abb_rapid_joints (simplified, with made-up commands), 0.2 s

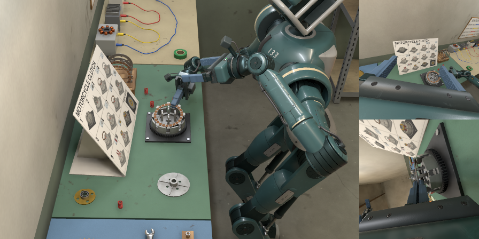R joints 10 33 -26 113 -95 44 40, 438 -48 78, 37 89 -26, -10 -24 -97, 3. L joints 16 95 28 140 -88 54 31, 383 224 415, 82 -42 -38, -49 -87 -8, 110. Torso joints 376. Base. Camera 465 1459 1236, -3 -77 -63, -100 1 3
T_ROB_R: MoveAbsJ [9.6,33.0,-25.5,112.9,-94.9,44.1,39.8], v10, fine, tool0;
T_ROB_R: g_MoveTo 2.7;
T_ROB_L: MoveAbsJ [15.6,94.6,28.2,140.4,-87.6,54.5,31.4], v10, fine, tool0;
T_ROB_L: g_MoveTo 110.0;
Set_torso [376.1];
Set_base [0.0,0.0,0.0];

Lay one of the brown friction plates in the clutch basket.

T_ROB_R: MoveAbsJ [8.9,32.5,-25.8,111.8,-94.4,43.6,37.9], v50, fine, tool0;
T_ROB_R: g_MoveTo 0.0;
Set_base [-0.1,0.0,0.0];
